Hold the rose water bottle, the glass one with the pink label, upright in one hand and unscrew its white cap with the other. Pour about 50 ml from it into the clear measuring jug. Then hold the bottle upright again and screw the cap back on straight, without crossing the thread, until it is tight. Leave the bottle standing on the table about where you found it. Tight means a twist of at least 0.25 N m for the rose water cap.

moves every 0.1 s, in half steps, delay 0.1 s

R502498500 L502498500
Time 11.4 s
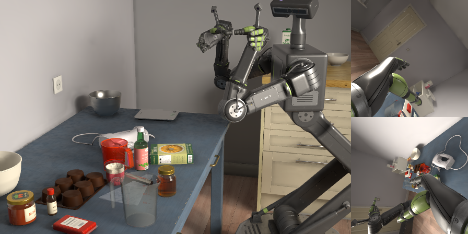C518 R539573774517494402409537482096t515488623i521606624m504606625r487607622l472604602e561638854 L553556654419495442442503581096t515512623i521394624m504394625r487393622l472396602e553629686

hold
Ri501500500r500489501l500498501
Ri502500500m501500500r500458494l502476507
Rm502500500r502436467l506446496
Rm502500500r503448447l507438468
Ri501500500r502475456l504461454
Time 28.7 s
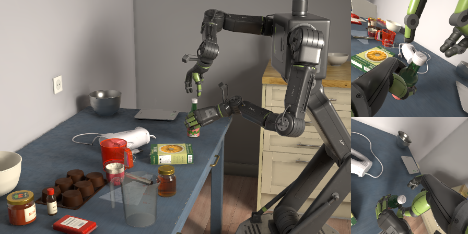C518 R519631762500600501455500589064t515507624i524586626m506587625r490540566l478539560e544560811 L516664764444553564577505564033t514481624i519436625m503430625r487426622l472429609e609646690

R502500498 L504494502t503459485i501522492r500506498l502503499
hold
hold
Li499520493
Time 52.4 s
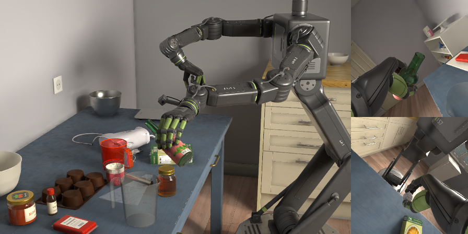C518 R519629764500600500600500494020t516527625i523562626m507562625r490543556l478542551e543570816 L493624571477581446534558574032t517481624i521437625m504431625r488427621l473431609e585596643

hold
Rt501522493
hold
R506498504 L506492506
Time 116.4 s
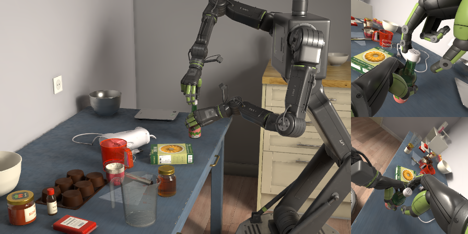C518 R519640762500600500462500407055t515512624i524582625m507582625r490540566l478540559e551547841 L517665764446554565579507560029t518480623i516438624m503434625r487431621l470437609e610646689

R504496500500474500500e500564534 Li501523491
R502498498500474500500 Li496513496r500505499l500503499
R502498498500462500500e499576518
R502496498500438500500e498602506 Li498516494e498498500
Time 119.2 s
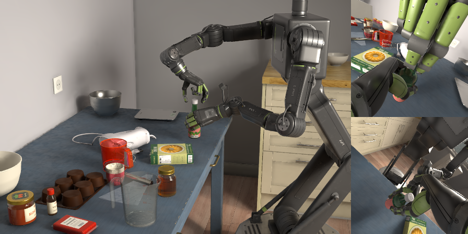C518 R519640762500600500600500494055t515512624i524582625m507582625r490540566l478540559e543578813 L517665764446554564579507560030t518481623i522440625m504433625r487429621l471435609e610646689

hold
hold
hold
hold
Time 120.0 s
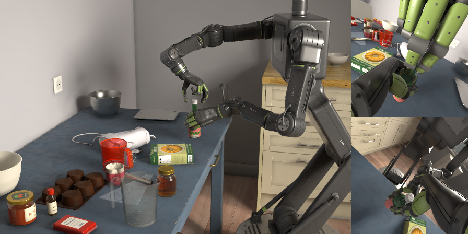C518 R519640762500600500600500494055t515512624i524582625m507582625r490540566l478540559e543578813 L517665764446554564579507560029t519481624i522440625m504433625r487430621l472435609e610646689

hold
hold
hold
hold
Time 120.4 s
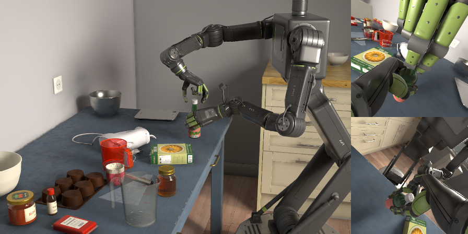C518 R519640762500600500600500494055t515512624i524582625m507582625r490540566l478540559e543578813 L517665764446554564579507560029t519481624i522440625m504433625r487430621l472435609e610646689

hold
hold
hold
hold
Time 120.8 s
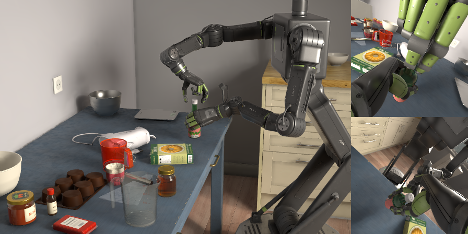C518 R519640762500600500600500494055t515512624i524582625m507582625r490540566l478540559e543578813 L517665764446554564579507560029t519481624i522440625m504433625r487430621l472435609e610646689

hold
hold
hold
hold
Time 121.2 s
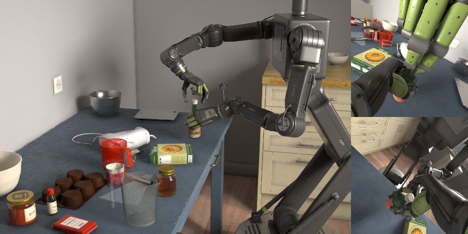C518 R519640762500600500600500494055t515512624i524582625m507582625r490540566l478540559e543578813 L517665764446554564579507560029t519481624i522440625m504433625r487430621l472435609e610646689

hold
hold
hold
hold
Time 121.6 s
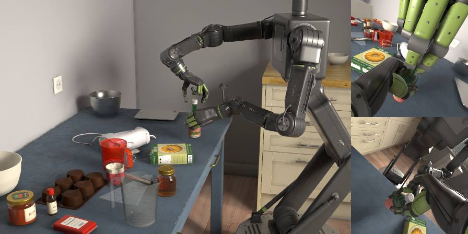C518 R519640762500600500600500494055t515512624i524582625m507582625r490540566l478540559e543578813 L517665764446554564579507560029t519481624i522440625m504433625r487430621l472435609e610646689

hold
hold
hold
hold
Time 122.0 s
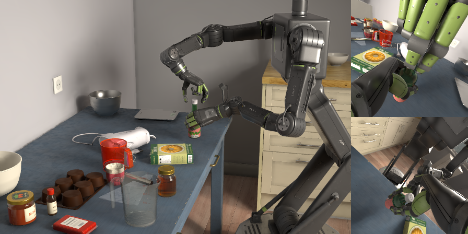C518 R519640762500600500600500494055t515512624i524582625m507582625r490540566l478540559e543578813 L517665764446554564579507560029t519481624i522440625m504433625r487430621l472435609e610646689

hold
hold
hold
hold
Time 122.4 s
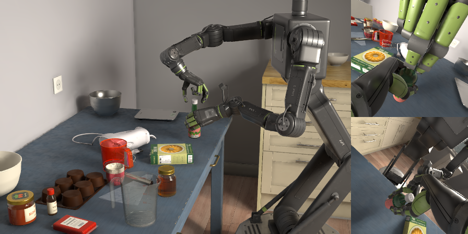C518 R519640762500600500600500494055t515512624i524582625m507582625r490540566l478540559e543578813 L517665764446554564579507560029t519481624i522440625m504433625r487430621l472435609e610646689

hold
hold
hold
hold
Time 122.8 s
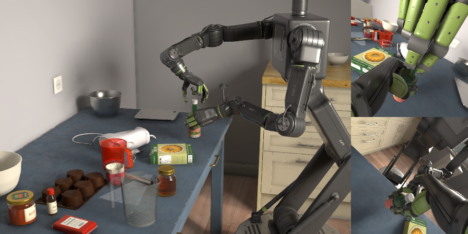C518 R519640762500600500600500494055t515512624i524582625m507582625r490540566l478540559e543578813 L517665764446554564579507560029t519481624i522440625m504433625r487430621l472435609e610646689

hold
hold
hold
hold
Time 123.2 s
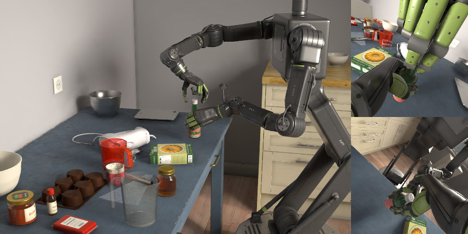C518 R519640762500600500600500494055t515512624i524582625m507582625r490540566l478540559e543578813 L517665764446554564579507560029t519481624i522440625m504433625r487430621l472435609e610646689

hold
hold
hold
hold
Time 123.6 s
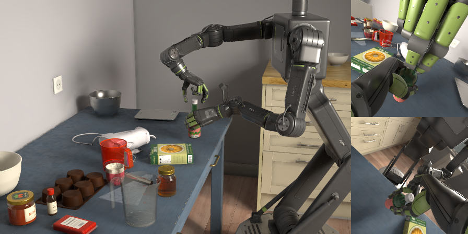C518 R519640762500600500600500494055t515512624i524582625m507582625r490540566l478540559e543578813 L517665764446554564579507560029t519481624i522440625m504433625r487430621l472435609e610646689

hold
hold
hold
Lt502456484i498518493m499511496r500504500l502504499
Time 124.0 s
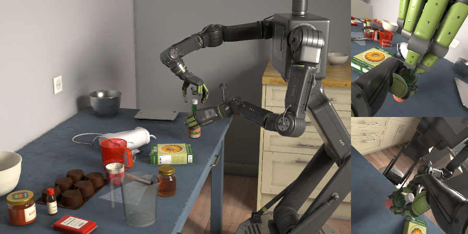C518 R519640762500600500600500494055t515512624i524582625m507582625r490540566l478540559e543578813 L517665764446554564579507560029t519481624i522440625m504433625r487430621l472435609e610646689

hold
hold
hold
Li499519493m501510496r501505499l502503499
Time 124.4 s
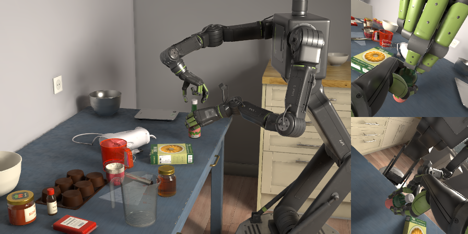C518 R519640762500600500600500494055t515512624i524582625m507582625r490540566l478540559e543578813 L517665764446554564579507560029t519481624i521439624m502433625r487430621l471436609e610646689

hold
hold
hold
hold
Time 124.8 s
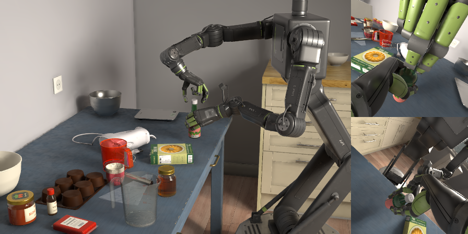C518 R519640762500600500600500494055t515512624i524582625m507582625r490540566l478540559e543578813 L517665764446554564579507560029t519481624i522440624m502433625r487430621l471436609e610646689

hold
hold
hold
hold
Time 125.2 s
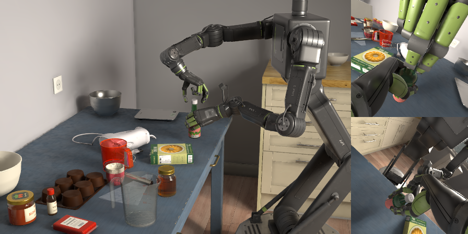C518 R519640762500600500600500494055t515512624i524582625m507582625r490540566l478540559e543578813 L517665764446554564579507560029t519481624i522440624m502433625r487430621l471436609e610646689

hold
hold
hold
hold
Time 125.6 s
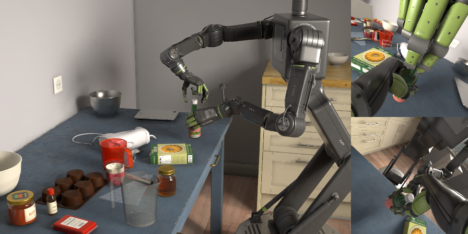C518 R519640762500600500600500494055t515512624i524582625m507582625r490540566l478540559e543578813 L517665764446554564579507560029t519481624i522440624m502433625r487430621l471436609e610646689

hold
hold
hold
hold
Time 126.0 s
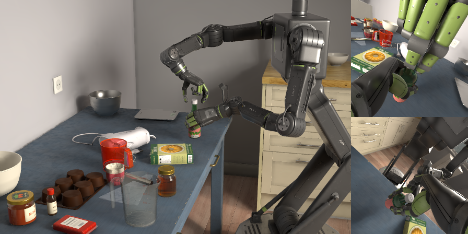C518 R519640762500600500600500494055t515512624i524582625m507582625r490540566l478540559e543578813 L517665764446554564579507560029t519481624i522440624m502433625r487430621l471436609e610646689

hold
hold
hold
hold
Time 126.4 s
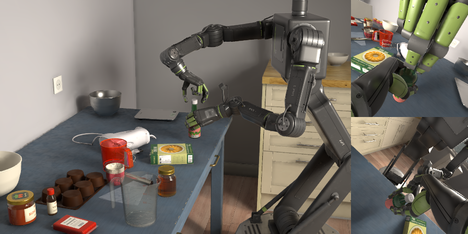C518 R519640762500600500600500494055t515512624i524582625m507582625r490540566l478540559e543578813 L517665764446554564579507560029t519481624i522440624m502433625r487430621l471436609e610646689

hold
hold
hold
hold
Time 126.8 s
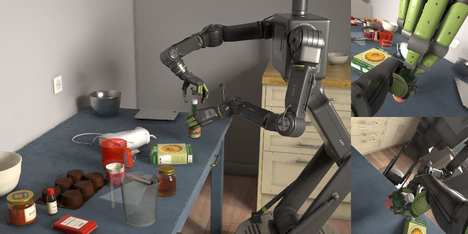C518 R519640762500600500600500494055t515512624i524582625m507582625r490540566l478540559e543578813 L517665764446554564579507560029t519481624i522440624m502433625r487430621l471436609e610646689

hold
hold
hold
hold
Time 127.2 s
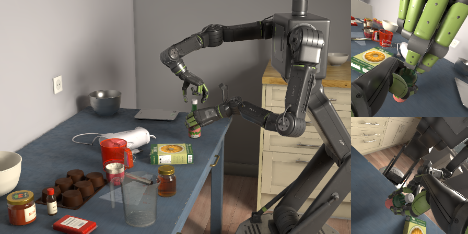C518 R519640762500600500600500494055t515512624i524582625m507582625r490540566l478540559e543578813 L517665764446554564579507560029t519481624i522440624m502433625r487430621l471436609e610646689

hold
hold
hold
hold
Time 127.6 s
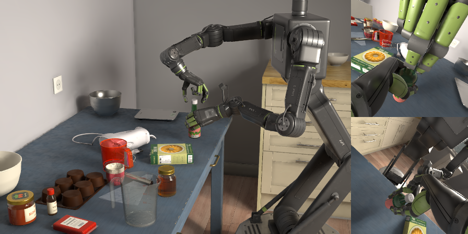C518 R519640762500600500600500494055t515512624i524582625m507582625r490540566l478540559e543578813 L517665764446554564579507560029t519481624i522440624m502433625r487430621l471436609e610646689

hold
Lt501457484i498518493r500505499l501502500
hold
hold
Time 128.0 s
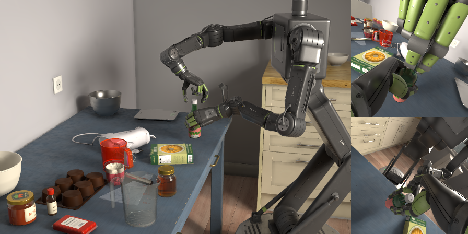C518 R519640762500600500600500494055t515512624i524582625m507582625r490540566l478540559e543578813 L517665764446554564579507560029t519481624i522440624m502433625r487430621l471436609e610646689

Li499519493r500505499l502504499
R502498500
R502498498500496500500 L502496498498500500500
R502498494500492500500 L502496498496500500500
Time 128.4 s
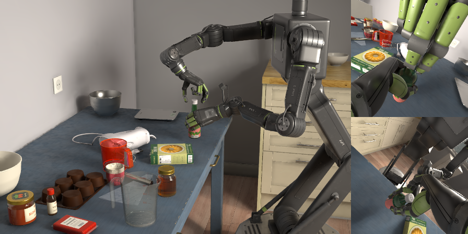C518 R519640762500600500600500494055t515512624i524582625m507582625r490540566l478540559e543578813 L517665764446554564579507560029t518481623i521440624m502433625r487430621l471436609e610646689

R502498492500490500500 L502496496494500500500
R502498490500488500500 L502496494492500502500
R502498492500490500500 L502496494492500502500
R502498494500492500500
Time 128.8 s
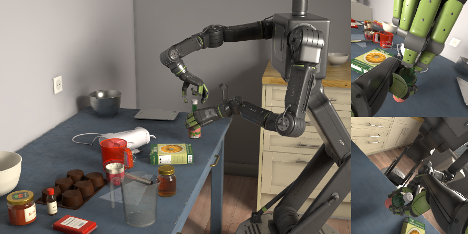C518 R519640761500600500600500500055t515512624i524582625m507582625r490540566l478540559e544578809 L517665763446556563579509560029t518481623i521440624m502433625r487430621l471436609e609646688

L502494500498500500500
hold
L502496500
hold
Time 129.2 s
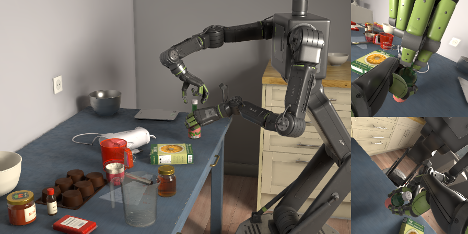C518 R519640760500600500600500505055t515512624i524582625m507582625r490540566l478540559e544578807 L517665763446558561579511560029t518481623i521440624m502433625r487430621l471436609e609645688

hold
hold
hold
hold
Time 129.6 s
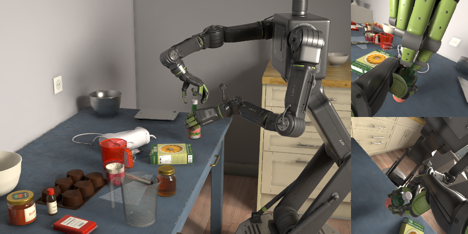C518 R519640760500600500600500505055t515512624i524582625m507582625r490540566l478540559e544578807 L517665763446558561579511560029t518481623i521440624m502433625r487430621l471436609e609645688

hold
hold
hold
hold
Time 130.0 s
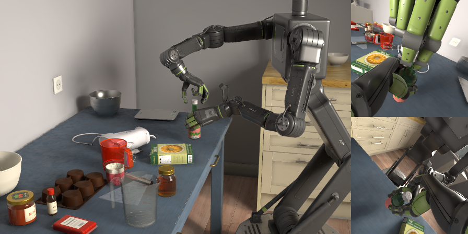C518 R519640760500600500600500505055t515512624i524582625m507582625r490540566l478540559e544578807 L517665763446558561579511560029t518481623i521440624m502433625r487430621l471436609e609645688

hold
hold
hold
hold
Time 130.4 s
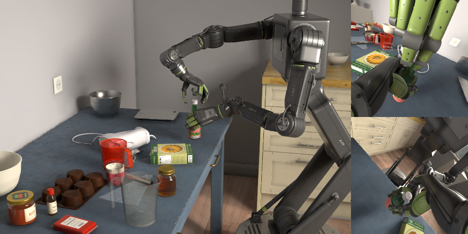C518 R519640760500600500600500505055t515512624i524582625m507582625r490540566l478540559e544578807 L517665763446558561579511560029t518481623i521440624m502433625r487430621l471436609e609645688

hold
hold
hold
hold
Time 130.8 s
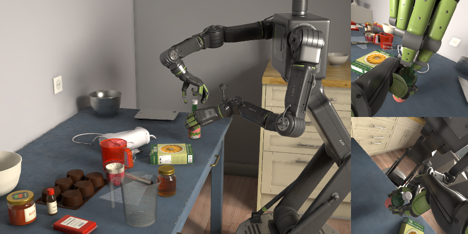C518 R519640760500600500600500505055t515512624i524582625m507582625r490540566l478540559e544578807 L517665763446558561579511560029t518481623i521440624m502433625r487430621l471436609e609645688

hold
hold
hold
hold
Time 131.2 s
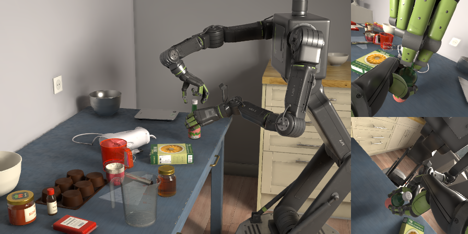C518 R519640760500600500600500505055t515512624i524582625m507582625r490540566l478540559e544578807 L517665763446558561579511560029t518481623i521440624m502433625r487430621l471436609e609645688

hold
hold
hold
hold
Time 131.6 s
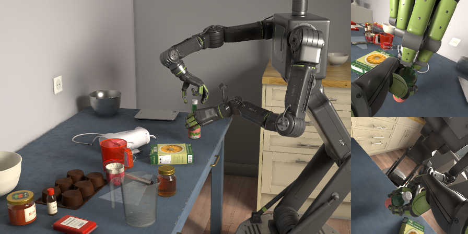C518 R519640760500600500600500505055t515512624i524582625m507582625r490540566l478540559e544578807 L517665763446558561579511560029t518481623i521440624m502433625r487430621l471436609e609645688

hold
hold
hold
hold
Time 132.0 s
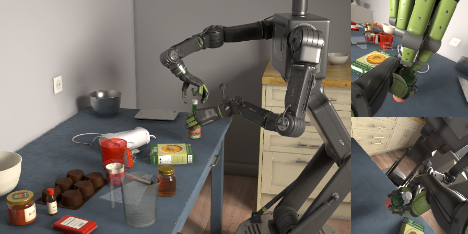C518 R519640760500600500600500505055t515512624i524582625m507582625r490540566l478540559e544578807 L517665763446558561579511560029t518481623i521440624m502433625r487430621l471436609e609645688

hold
hold
hold
hold
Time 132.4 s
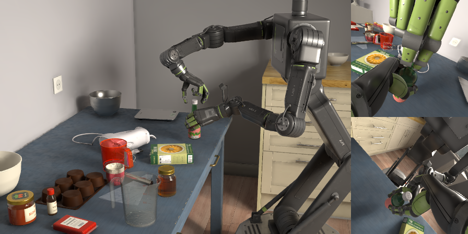C518 R519640760500600500600500505055t515512624i524582625m507582625r490540566l478540559e544578807 L517665763446558561579511560029t518481623i521440624m502433625r487430621l471436609e609645688

hold
hold
hold
hold
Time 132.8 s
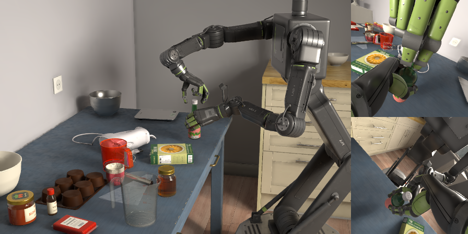C518 R519640760500600500600500505055t515512624i524582625m507582625r490540566l478540559e544578807 L517665763446558561579511560029t518481623i521440624m502433625r487430621l471436609e609645688

hold
hold
hold
hold
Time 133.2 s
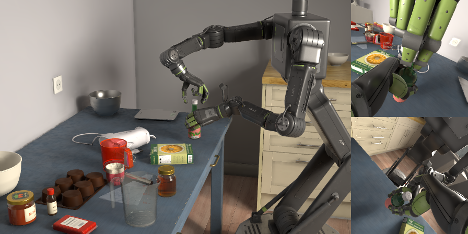C518 R519640760500600500600500505055t515512624i524582625m507582625r490540566l478540559e544578807 L517665763446558561579511560029t518481623i521440624m502433625r487430621l471436609e609645688

hold
hold
hold
hold
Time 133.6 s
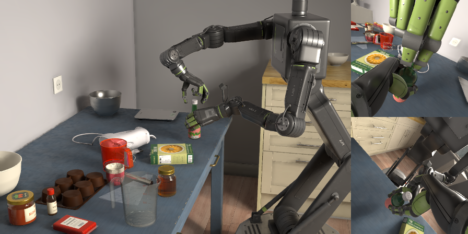C518 R519640760500600500600500505055t515512624i524582625m507582625r490540566l478540559e544578807 L517665763446558561579511560029t518481623i521440624m502433625r487430621l471436609e609645688

hold
hold
hold
hold
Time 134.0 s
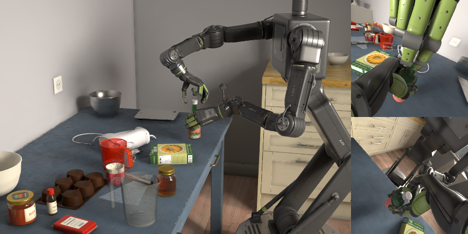C518 R519640760500600500600500505055t515512624i524582625m507582625r490540566l478540559e544578807 L517665763446558561579511560029t518481623i521440624m502433625r487430621l471436609e609645688

hold
hold
hold
hold
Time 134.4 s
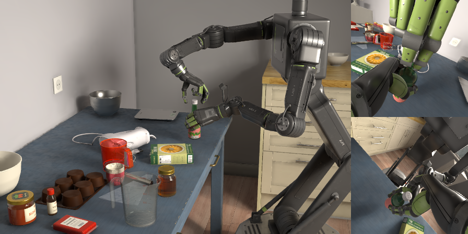C518 R519640760500600500600500505055t515512624i524582625m507582625r490540566l478540559e544578807 L517665763446558561579511560029t518481623i521440624m502433625r487430621l471436609e609645688

hold
hold
hold
hold
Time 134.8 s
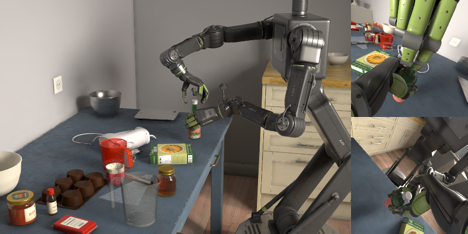C518 R519640760500600500600500505055t515512624i524582625m507582625r490540566l478540559e544578807 L517665763446558561579511560029t518481623i521440624m502433625r487430621l471436609e609645688

hold
hold
hold
hold
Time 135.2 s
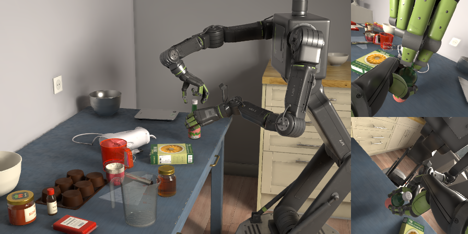C518 R519640760500600500600500505055t515512624i524582625m507582625r490540566l478540559e544578807 L517665763446558561579511560029t518481623i521440624m502433625r487430621l471436609e609645688

hold
hold
hold
hold
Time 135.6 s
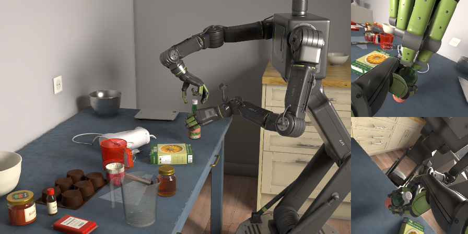C518 R519640760500600500600500505055t515512624i524582625m507582625r490540566l478540559e544578807 L517665763446558561579511560029t518481623i521440624m502433625r487430621l471436609e609645688

hold
hold
hold
hold
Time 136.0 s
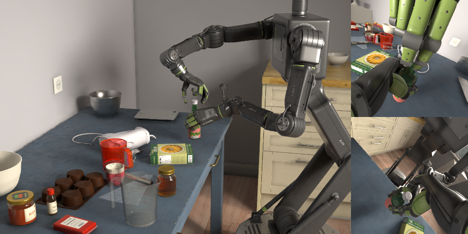C518 R519640760500600500600500505055t515512624i524582625m507582625r490540566l478540559e544578807 L517665763446558561579511560029t518481623i521440624m502433625r487430621l471436609e609645688

hold
hold
hold
hold
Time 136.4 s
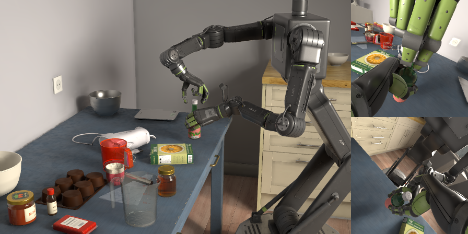C518 R519640760500600500600500505055t515512624i524582625m507582625r490540566l478540559e544578807 L517665763446558561579511560029t518481623i521440624m502433625r487430621l471436609e609645688

hold
hold
hold
hold
